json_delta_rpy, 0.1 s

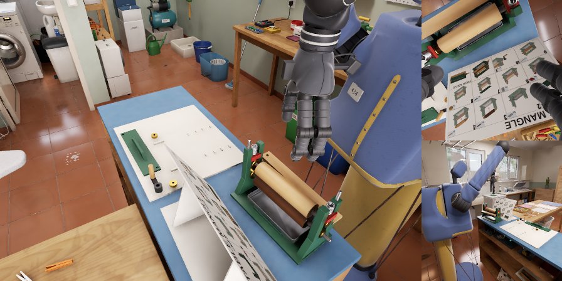R 542 202 1265, 0 0 -100, 25 97 0, 110, tips 0 -71 177, 15 63 178, -15 61 178. Base. Camera 831 580 1595, -21 -75 -62, -96 27 0

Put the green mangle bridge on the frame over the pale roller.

{"arm": {"position": {"x": 13.5, "y": -19.2, "z": -3.8}, "rotation": {"roll": -0.1, "pitch": 0.2, "yaw": -1.9}, "grip": 0.61, "thumb": {"thumb_x": 0.0, "thumb_y": 3.1, "thumb_z": -1.0}, "index": {"index_x": 0.0, "index_y": -3.3, "index_z": 0.0}, "middle": {"middle_x": 0.0, "middle_y": -3.6, "middle_z": 0.0}}}
